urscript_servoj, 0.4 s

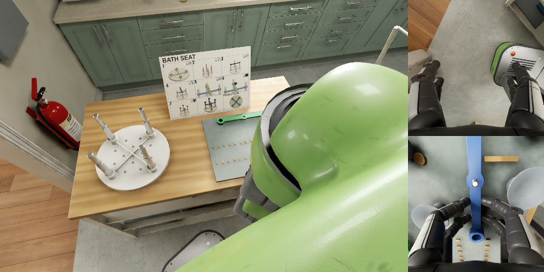R joints 70 4 16 82 134 129 -89, 220 -584 857, 0 0 -100, -89 46 0, 17, tips 19 -16 146, 18 17 146, -18 17 146, -18 -17 146. L joints 70 -23 27 77 29 -97 57, 173 460 736, 0 0 -100, 14 -99 0, 126, tips 18 74 147, 18 -74 147, -18 -74 147, -18 74 147. Torso joints 804. Base. Head -40 57. Camera 84 -46 1637, 41 -35 -84, -64 -76 0
servoj([1.2226, 0.0751, 0.2821, 1.4321, 2.3346, 2.2431, -1.5464]) # right
rq_move(220) # right
set_thumb([0.019, -0.016, 0.146]) # right
set_index([0.018, 0.017, 0.146]) # right
set_middle([-0.018, 0.017, 0.146]) # right
set_ring([-0.018, -0.017, 0.146]) # right
servoj([1.2291, -0.3971, 0.4657, 1.3474, 0.5143, -1.6974, 0.9945]) # left
rq_move(0) # left
set_thumb([0.018, 0.074, 0.147]) # left
set_index([0.018, -0.074, 0.147]) # left
set_middle([-0.018, -0.074, 0.147]) # left
set_ring([-0.018, 0.074, 0.147]) # left
set_torso([0.804])
set_base([0.000, 0.000, 0.0000])
set_head([-0.6998, 1.0007])

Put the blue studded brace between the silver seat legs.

servoj([1.2221, 0.0758, 0.2816, 1.4312, 2.3343, 2.2422, -1.5455]) # right
rq_move(255) # right
set_thumb([0.019, 0.012, 0.131]) # right
set_index([0.018, -0.023, 0.121]) # right
set_middle([-0.018, -0.024, 0.121]) # right
set_ring([-0.018, 0.024, 0.121]) # right
set_base([0.000, 0.000, 0.0002])
